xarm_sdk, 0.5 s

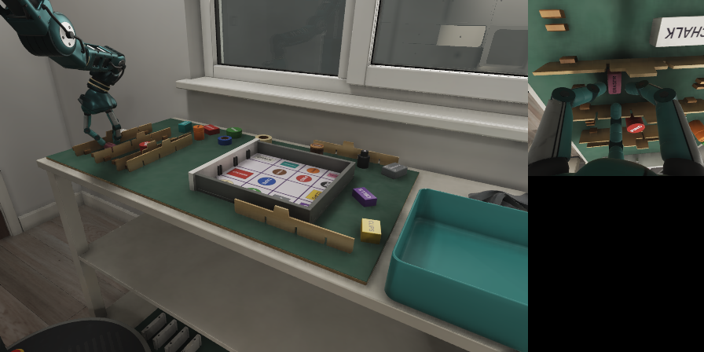R 318 359 47, 11 -9 -99, 99 -11 12, 34, tips 0 -26 152, 22 13 153, -22 13 153. Base. Camera 178 -756 407, 49 75 -43, 84 -54 1
arm.set_servo_cartesian([318.3, 359.3, 46.7, 173.3, 4.2, 83.4])
arm.set_gripper_position(198)
arm.move_thumb(0.0, -25.9, 152.3)
arm.move_index(21.9, 12.7, 152.6)
arm.move_middle(-21.9, 12.7, 152.6)
base.move(0.0, 0.0, 0.0)

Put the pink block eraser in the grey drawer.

arm.set_servo_cartesian([318.3, 359.6, 28.3, 173.2, 4.0, 83.4])
arm.set_gripper_position(199)
arm.move_thumb(0.0, -26.1, 152.3)
arm.move_index(22.3, 12.7, 152.7)
arm.move_middle(-22.3, 12.7, 152.7)
